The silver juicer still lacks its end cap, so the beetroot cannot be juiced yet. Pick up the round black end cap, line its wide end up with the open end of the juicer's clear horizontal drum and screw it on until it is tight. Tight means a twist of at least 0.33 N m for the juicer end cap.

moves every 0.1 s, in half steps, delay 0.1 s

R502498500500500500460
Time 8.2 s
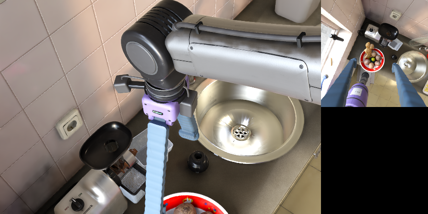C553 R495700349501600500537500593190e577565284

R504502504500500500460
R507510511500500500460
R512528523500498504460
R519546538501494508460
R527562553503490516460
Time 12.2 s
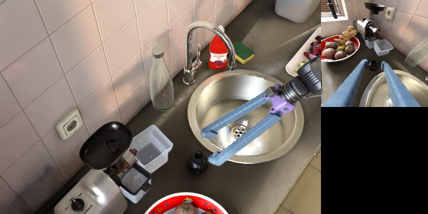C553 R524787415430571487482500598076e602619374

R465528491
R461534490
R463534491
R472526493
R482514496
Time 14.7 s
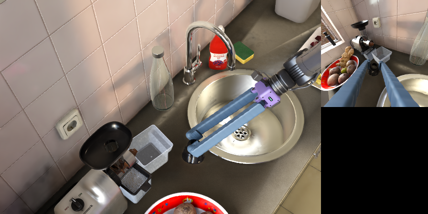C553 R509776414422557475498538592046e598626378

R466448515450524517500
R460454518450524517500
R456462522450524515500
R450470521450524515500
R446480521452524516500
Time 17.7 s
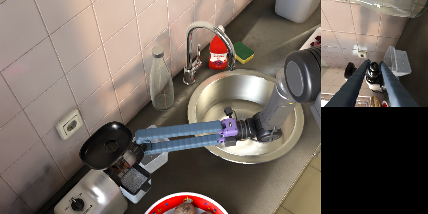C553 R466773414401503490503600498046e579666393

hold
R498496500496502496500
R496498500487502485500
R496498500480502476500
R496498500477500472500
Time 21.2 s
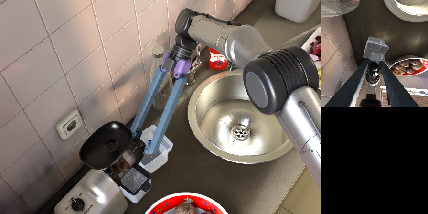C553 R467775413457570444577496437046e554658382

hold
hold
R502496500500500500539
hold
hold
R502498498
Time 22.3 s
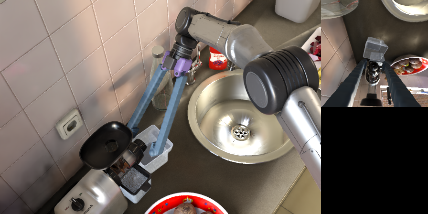C553 R468773414458570443577494436085e554658382

R540430524503500506500
R545426516503500506500
R535438507504500504500
R524458500
R514476497
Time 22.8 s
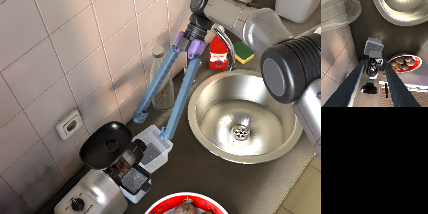C553 R477757419455570445576499435085e562647381

hold
hold
hold
hold
hold
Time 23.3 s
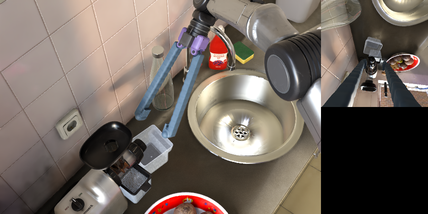C553 R479755419455571445577499436085e563646381

hold
hold
hold
hold
hold
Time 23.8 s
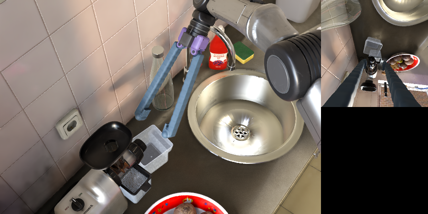C553 R479755419455571445577499436085e563646381

hold
hold
hold
hold
hold
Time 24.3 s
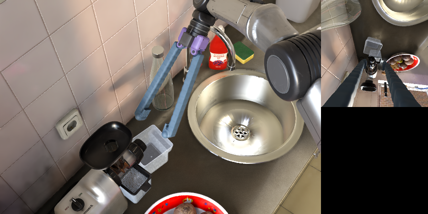C553 R479755419455571445577499436085e563646381

done
